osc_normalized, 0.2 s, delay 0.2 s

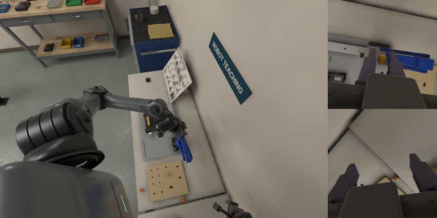R 391 -221 971, 6 -7 -100, -77 -64 0, 94. L 413 221 1057, 48 -15 -87, -31 -95 0, 24. Base. Head 61 61. Camera 191 57 1782, 23 42 -88, 88 -48 0

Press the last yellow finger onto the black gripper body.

[0.000, 0.000, 0.000, 0.000, 0.000, 0.000, -1.00, -0.081, 0.005, 0.101, 0.039, -0.011, -0.070, 0.49, 0.000, 0.000, 0.000, 0.000, 0.000]
